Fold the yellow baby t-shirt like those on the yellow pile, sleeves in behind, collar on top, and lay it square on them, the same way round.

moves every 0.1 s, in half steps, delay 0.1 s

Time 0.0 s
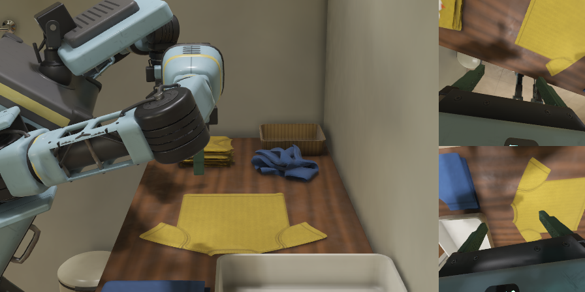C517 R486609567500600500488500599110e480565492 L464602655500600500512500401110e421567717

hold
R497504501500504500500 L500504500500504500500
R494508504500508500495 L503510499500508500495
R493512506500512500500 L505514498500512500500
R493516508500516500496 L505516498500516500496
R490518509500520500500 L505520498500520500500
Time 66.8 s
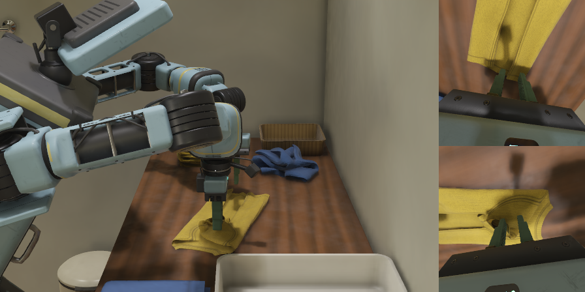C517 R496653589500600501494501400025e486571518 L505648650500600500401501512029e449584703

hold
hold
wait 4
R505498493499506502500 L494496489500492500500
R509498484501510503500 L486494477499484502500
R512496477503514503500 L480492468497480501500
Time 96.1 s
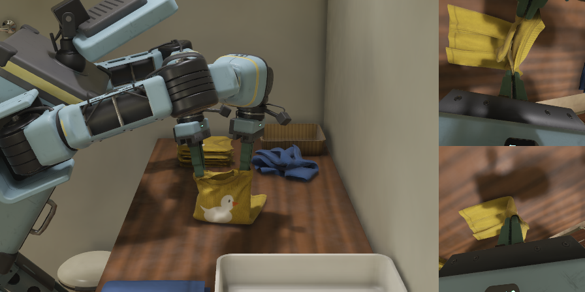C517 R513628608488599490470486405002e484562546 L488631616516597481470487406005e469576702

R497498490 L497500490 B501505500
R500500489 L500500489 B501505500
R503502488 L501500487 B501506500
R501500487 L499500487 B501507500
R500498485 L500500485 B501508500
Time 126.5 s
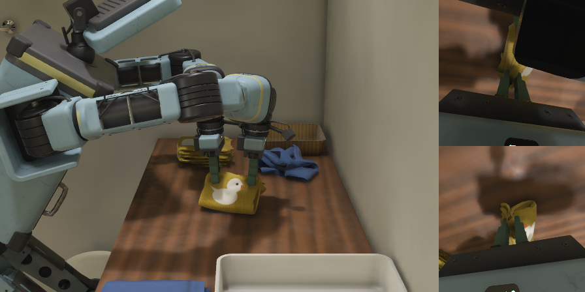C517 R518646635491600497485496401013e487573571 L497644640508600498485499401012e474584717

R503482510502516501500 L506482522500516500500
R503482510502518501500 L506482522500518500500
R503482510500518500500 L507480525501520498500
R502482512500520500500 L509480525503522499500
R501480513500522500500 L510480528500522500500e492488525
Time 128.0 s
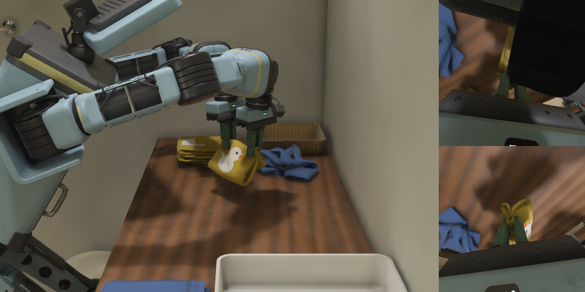C517 R520630646491600503429496430012e485565579 L506628663505600493429499430011e468579736

R498486521500530500500 L517488533501530498500
R497488523502530501500 L517488533502530501500e492494514
R497488523502530501500 L520488532502530501500e493492512
R497490523500532500500 L520488532500530500500
R497492525500530500500 L520492532500530500500
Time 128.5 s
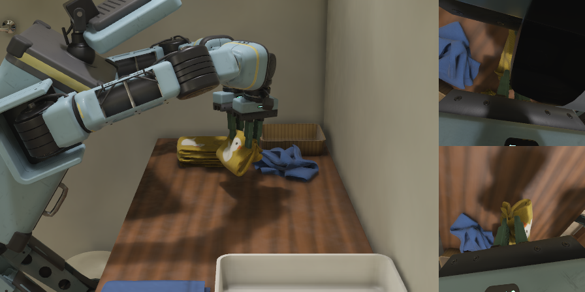C517 R519626652492600506412496452012e484562583 L511624672503600493412499452011e466578740

R497492525500530500500 L520492530500530500500
R497494525500530500500 L519494527501530498500
R497494525500528500500 L517494526501528498500
R497494525500526500500 L517496526500528500500
R497496525500526500500 L517496526500528500500
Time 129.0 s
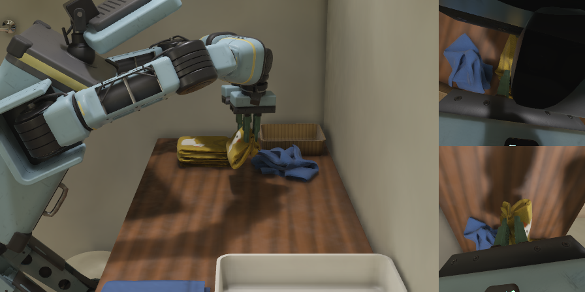C517 R518624658494600508403496478012e483560589 L516622680501600492402499478011e465579742

R497498523500526500500 L516498524500526500500
R497498523500526500500 L517498522500524500500
R497498523500524500500 L516498519500524500500
R497498523502522501500 L514498519503522499500
R498498521502522501500 L512498518503520499500
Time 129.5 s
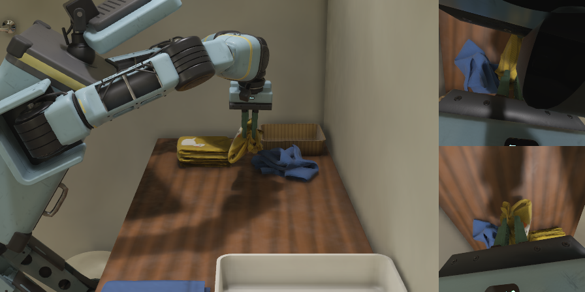C517 R518623665496600508400496501012e482560595 L521621687499600491400499502011e465580742

R499498519500520500500 L513498516500520500500e501496498
R497500518500518500500 L512500513500518500500e501492496
R498500516500518500500 L512500513500516500500
R499500514500516500500 L510500513500516500500
R499500513500514500500 L508502512500514500500
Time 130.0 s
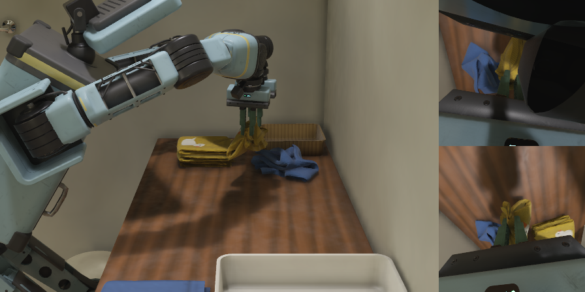C517 R517623670497599510402495519012e480559599 L524621691498600492402499519011e465579742

R501500509 L504500506500508500500
hold
hold
hold
hold
hold
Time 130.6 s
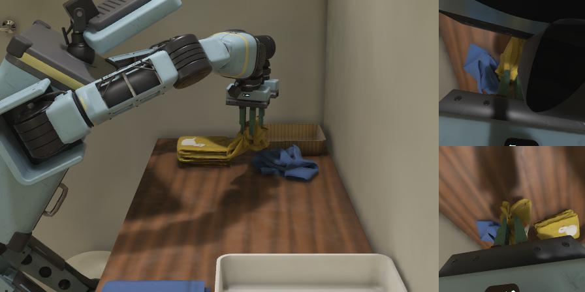C517 R517623672498600510403495525012e480560601 L525621692497600493403499525011e465580741

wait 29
B498500508
B494500522
B490500538
B486499552
B484499562
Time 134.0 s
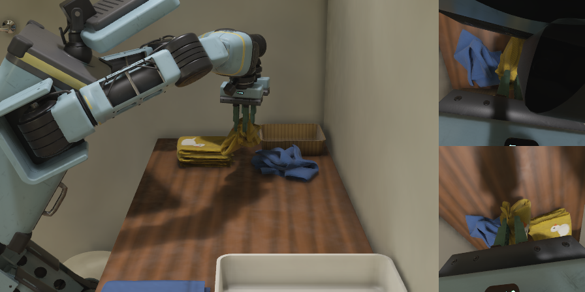C517 R511623682497599509402495517012e480560607 L517621703497600492402499517011e457580746

B482499568
B482499568
B483499564
B486499556
B489499545
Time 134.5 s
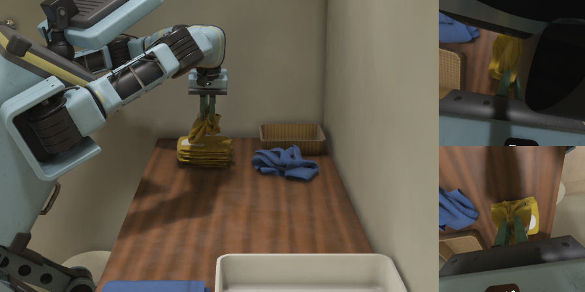C517 R487623711495600508400495493012e475560630 L488621733500600492400499493011e419580759

B493500530
B497500513
hold
hold
hold
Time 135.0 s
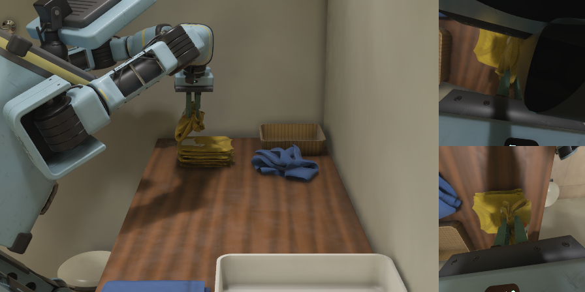C517 R479623719494600508401495486012e472559639 L478621740500600492401499486011e404580762

hold
hold
hold
R500500500
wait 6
R503506500 L501506501
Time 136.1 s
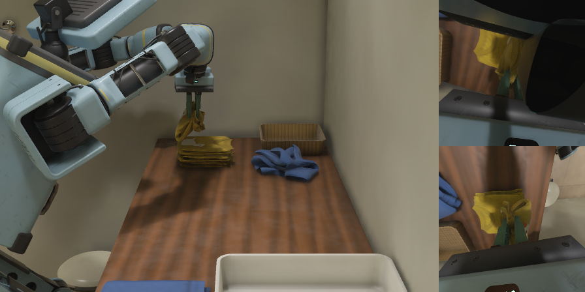C517 R479623719494600508401495486012e472559638 L478621740500600492401499486011e404580762

R503512500 L503512500
R503516500 L504516501
R503516500 L504516501
R506516500 L504516501
R507516501 L504518501
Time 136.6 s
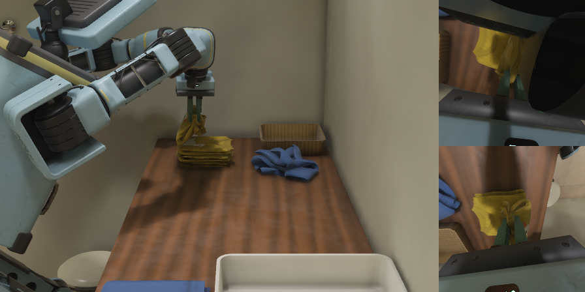C517 R480627719494599508401495486012e473561639 L479625741500600492401499486011e405581762

R507516501 L506518503
R507516501 L508516503
R508516500 L510514501
R511516500 L508514500
R511514500 L510514501500500497500
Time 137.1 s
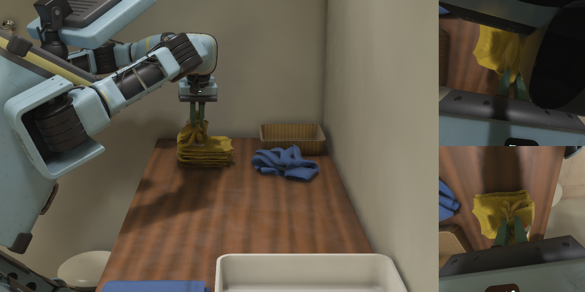C517 R482631719494600508401495486012e474564639 L481629741500600492401499486011e406584761

R511510500500500497500 L511514503501500493500
R514510500501500496500 L516512501503500489500
R517510500501500496500 L516510501503500486500
R518510501500500494500 L518508501501500484500
R518508501500500494500 L518508501500500483500
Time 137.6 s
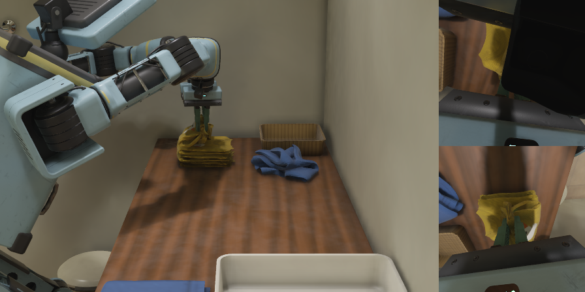C517 R486634719497600508401498486012e474566639 L485633742509599494401508486011e405586762

R517510500501500493500 L517508500501500484500
R517510500 L516510501501498484500
R517508500501500496500 L516510499503500486500
R516508501500500494500 L516508499503500486500e490502507
R514510500500498494500 L514508500501500487500
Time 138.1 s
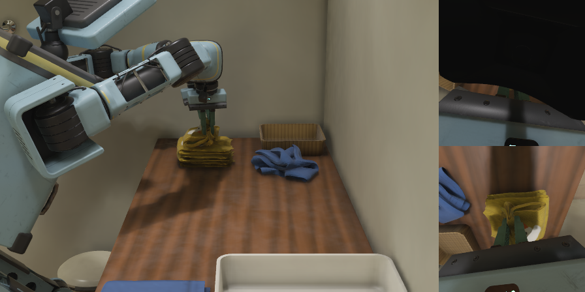C517 R491637719502600509401503486012e475567640 L489635742522597495403522487010e403588764

R511510500501498496500 L513508501501500490500
R510508501501500496500 L508510500500500492500
R508508500 L507510499501500493500
R506508500500500497500 L506510500500500494500
R503508500 L506508500501500496500
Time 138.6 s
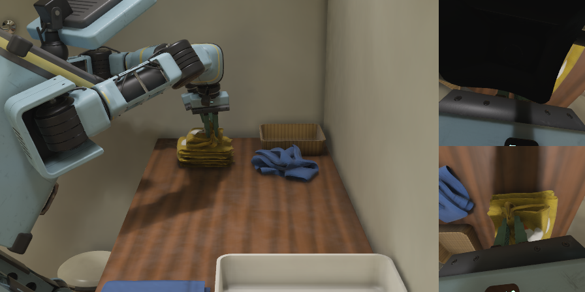C517 R493639719505599509401506486012e475568640 L492637742530595496405530487010e401590765

R503508500 L503508500
R503508500500500497500 L501508499500500497500
hold
hold
L501502501
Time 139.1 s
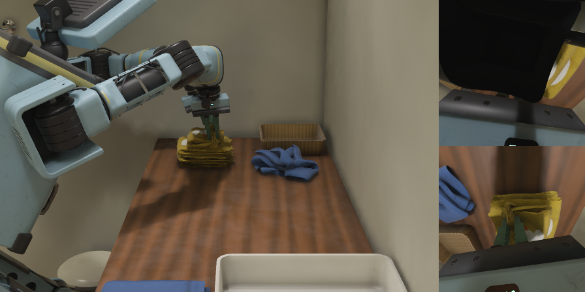C517 R494641719507599510401508486012e475569640 L493639742532595496406532487010e401591765

R500502500
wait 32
R503498500500500503500 L501498501500500503500
R503494500 L504494501
R506490500 L507492501500500506500
R507486499500500503500 L508490500499500507500
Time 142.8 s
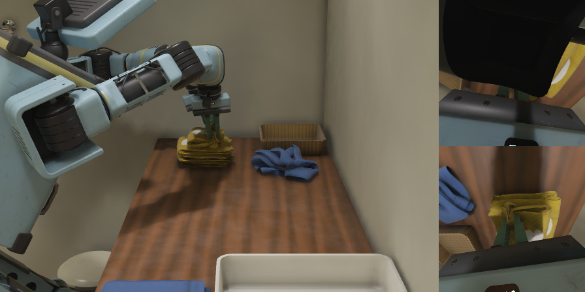C517 R494640719505599509401506486012e475569640 L493638742531595496405530487010e402590765

R508484497 L510488499499500507500
R510488499500500503500 L510488501499500507500
R511488500500498503500 L511488500500500508500
R511490500 L513490501501498507500
R511490500499500501500 L514492500500500506500
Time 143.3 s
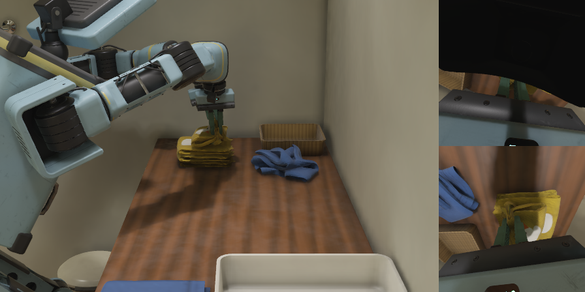C517 R497636718502600509401503485012e475569640 L496635742523597495403522487010e407588760

R511492500 L513492501499500507500
R513494499 L513494501
R513496499501500501500 L513496499499500504500
R511496500 L511496500499500504500
R510498501 L508496500501500504500
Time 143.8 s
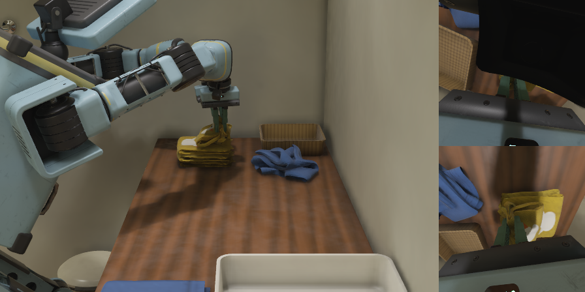C517 R500635718501600509401502486012e475570640 L499633742518598494402517486010e412587755

R506500500 L506500500
hold
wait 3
R500498500
hold
hold
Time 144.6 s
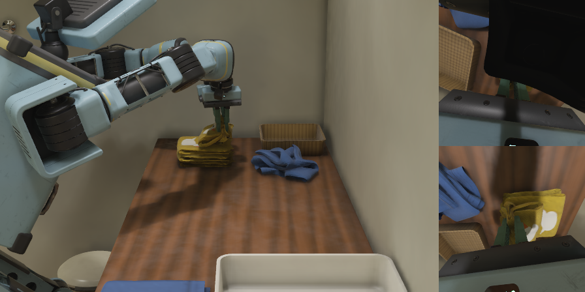C517 R501634718501600509401502486012e475571641 L500633742517598495402516486010e414586753

hold
R507500501 L506500500
R514500500500500497500 L513500501
R517500500500500494500 L517500500
R520500500 L520500500
R518500501501500496500 L520500500
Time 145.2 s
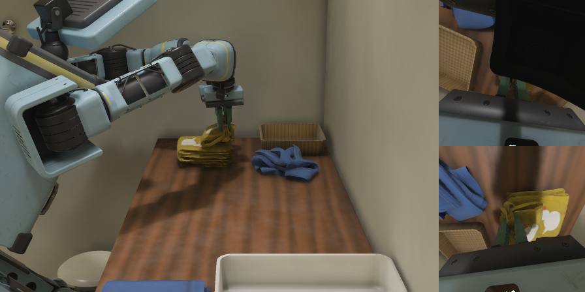C517 R503634718503600509401504486012e475571641 L502633742517598495402516486010e416586751

R520502500500500494500 L520500500500500497500
R521500501501500493500 L521502501
R521500501501498493500 L521502501
R520502500501498493500 L523502500501498499500
R520504500501500493500 L523502500
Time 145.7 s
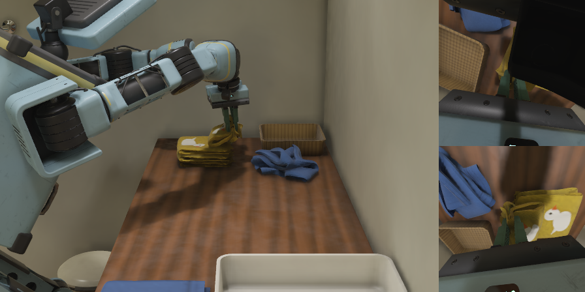C517 R509634718507599510401509486012e474572642 L508633742518598494402517486010e421587744

R521506501501500493500 L521506501500500497500
R521508501501500493500 L520510500
R517512500500500494500 L516512501501500499500
R511514500500500494500 L513512501
R507514501 L508514500501500499500
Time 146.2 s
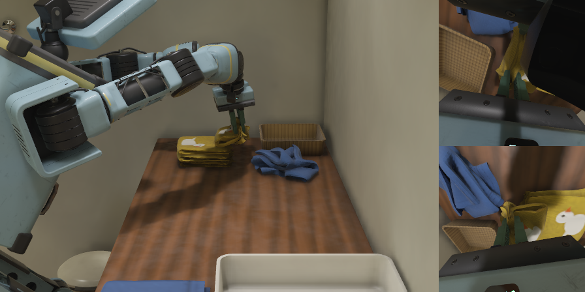C517 R514636718513599511402515486012e474574643 L513635742520598495403519486010e426587736

R504514501 L503514500
R503514500500500500500 L501514501
R501514499 L501516501
R501514499 L501516499
R500514500 L500514500
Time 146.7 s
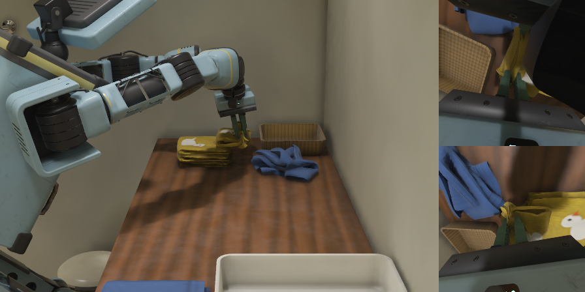C517 R515640718514598511402516486012e475576643 L514639742520598495403519486010e427589734

L500508500
hold
R500500500
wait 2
R500496500 L500496500
R500490500 L500492500
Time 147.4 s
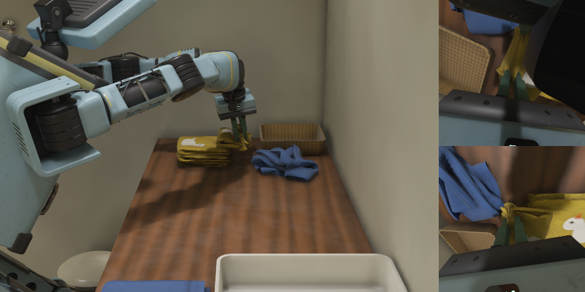C517 R515642718514598511402516486012e475577643 L514641742520598495403519486010e427590734

R500486500 L500488500500500497500
R501486501 L500484500
R501484501 L500482500
R500482500 L500482500
R501480499 L501482499500500497500
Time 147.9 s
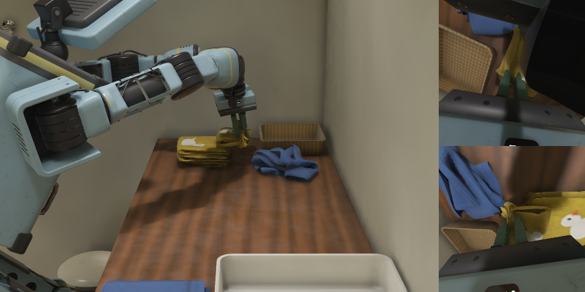C517 R515639718514598511402516486012e474576643 L514637742521598495403521486010e426589736

R501480499 L500480500
R500480500 L501480501
R500484500 L501482501
R500488500 L501486499501500499500e493486504
R500490500 L500490500
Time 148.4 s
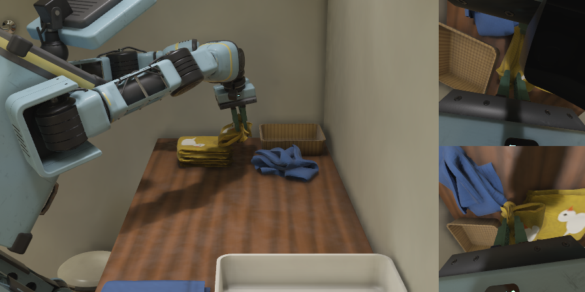C517 R515634718514598511402516486012e474573643 L515632742523597495403522486010e426586736

R499492501
hold
hold
L500500500
hold
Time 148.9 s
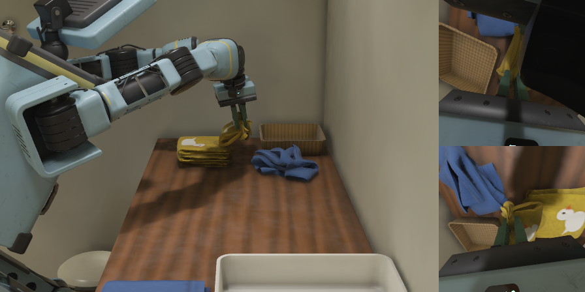C517 R515632718514598511402516486012e474573643 L515631742523597496404523486010e425585737

hold
hold
hold
hold
hold
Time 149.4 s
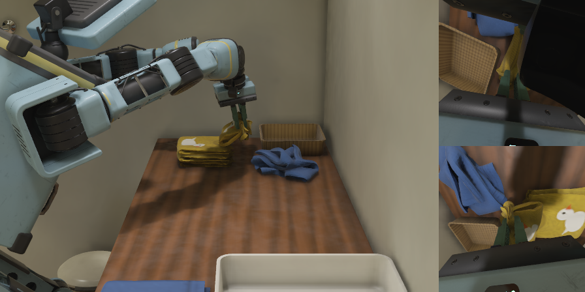C517 R515632718514598511402516486012e474573643 L515631742523597496404523486010e425585737

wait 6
R501504501 L500504500
R501510501 L500508500
R500512500 L500512500
R500512500 L500512500
R500512500 L500512500499500501500
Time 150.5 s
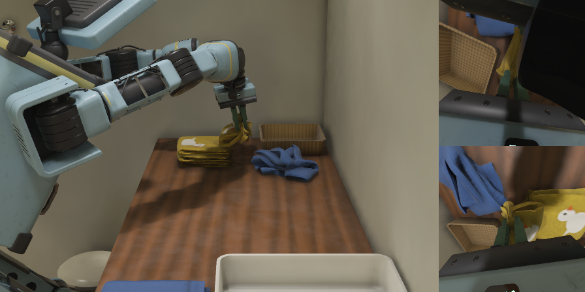C517 R515634718514598511402516486012e474574643 L515632742523597496404523486010e425586737

R500512500 L500512500
R501510499 L501512499
R501510499 L500512500
R500512500 L499512499
R499512501 L497510500500500503500
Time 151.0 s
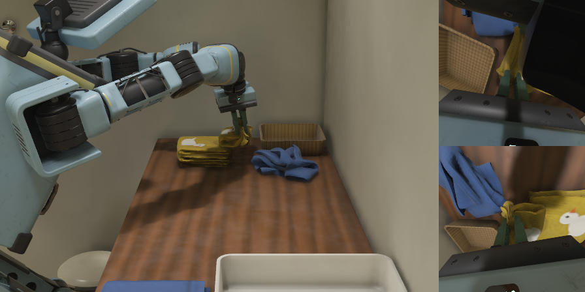C517 R516637718514598511402516486012e474575643 L515636742523597495403522486010e426587737

R499510501500500500500 L499510501
R497510500 L497510500
R496510499 L494510500
R494510500499500501500 L492510500499500501500
R492508500500500503500 L492510500
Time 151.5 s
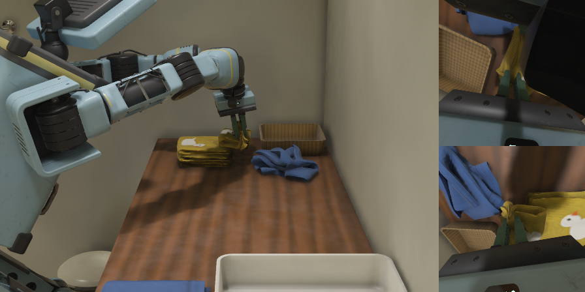C517 R515640718514598511402516486012e475576643 L514638742522598495403521486010e425589737

R489506500500500503500 L492506500500500503500
R490502499 L489504500
R489502500499500501500 L487502499
R489502500500500503500 L487502501499500501500
R487502501 L487500501
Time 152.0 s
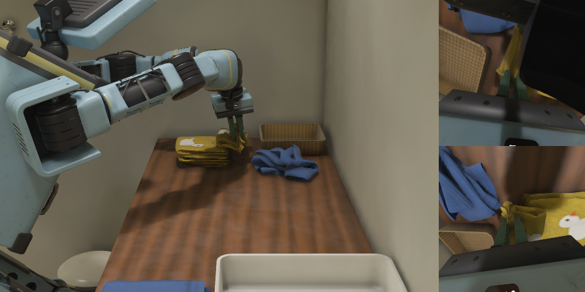C517 R512641718512599510402514486012e475576642 L511640742520598495403519487010e423590741

R489500500 L487500499
R489500500499500501500 L487500499
R489500500 L489502500500500503500
R489500500500498503500 L489500500
R489500500 L489500500
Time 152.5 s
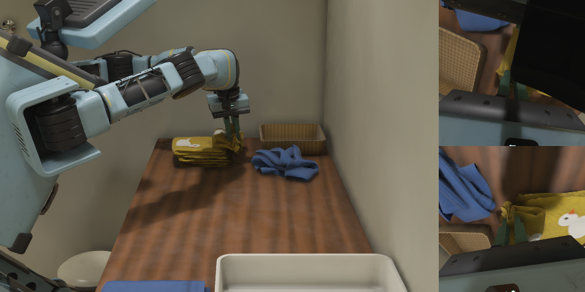C517 R509641718510599510402512486012e475575642 L508640742519598495403518486010e421590745

R490500499 L492500500
R494500500
L497500500
hold
hold
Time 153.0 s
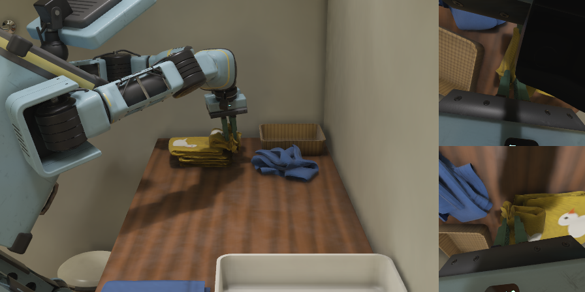C517 R507641718509599510402511485012e476574641 L506640742518598495402518486010e419590747

hold
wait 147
R500504500 L503504500
R503506500 L503506500
R503508500 L504506499
R504506501 L506504500
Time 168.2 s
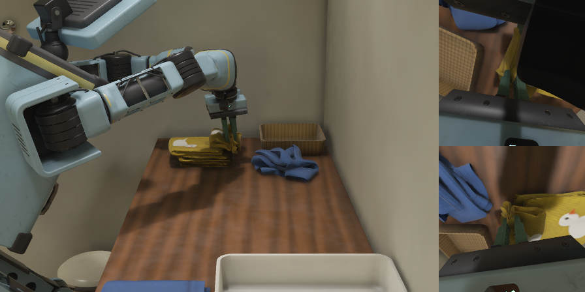C517 R507642718509599510402511486012e476575641 L506641742518598495402518486010e419590747

R507504501 L508504500
R511502500 L511502500
R511500500500500497500 L514500500500500497500
R511500503 L514500500
R511500503 L514500500
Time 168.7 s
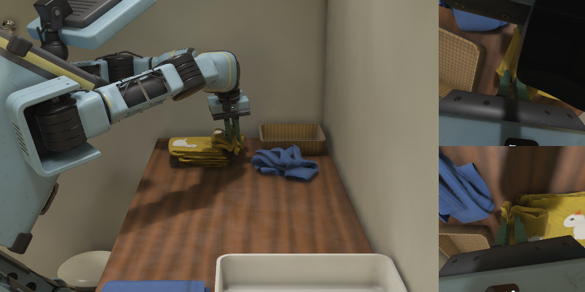C517 R510643718510599510402511486012e476576642 L509641742519598495403518487010e421591744

R510500501 L514500500501498499500
R513500501500500497500 L514500500
R513500501 L514500500500500497500
R510500501500500497500 L513498501500500497500
R510500501 L511500500
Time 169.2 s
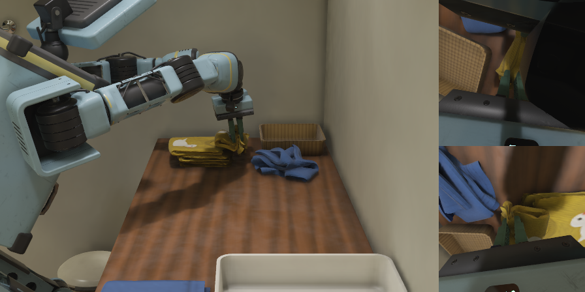C517 R513643718511599510402513486012e474578644 L513641742521598495403520486010e424591739

R508500500 L510500501501500499500
R506500500501500499500 L507500501
hold
hold
L500500500
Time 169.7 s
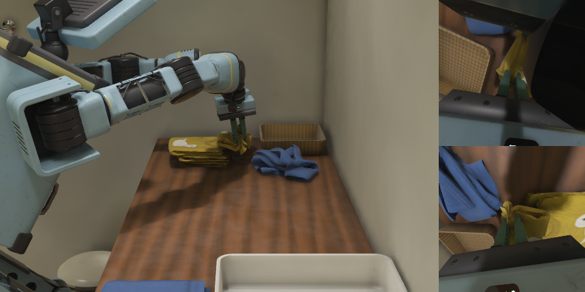C517 R514643718512599511402514486012e474579644 L515641742522598495403521486010e426591736

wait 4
R500494500500500497500 L500494500
R500488500 L500488500
R500482500500500497500 L499482499
R500480500500500497500 L499482499
R501478499501500496500 L497480500
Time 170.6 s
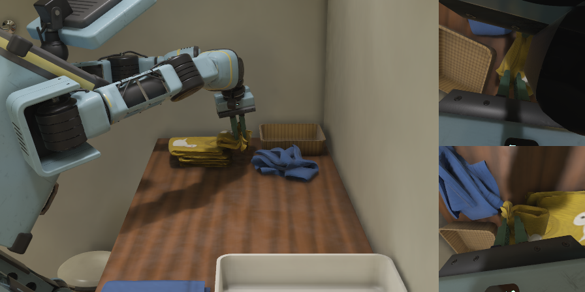C517 R514640718514598511402515486012e474577643 L515639742522597495403521486010e426590736

R500476497 L496478499
R497474497 L496474496
R494472494 L494472492
R494468480 L493468479499500501500e497478506
R493466465499500501500 L491468463499500504500
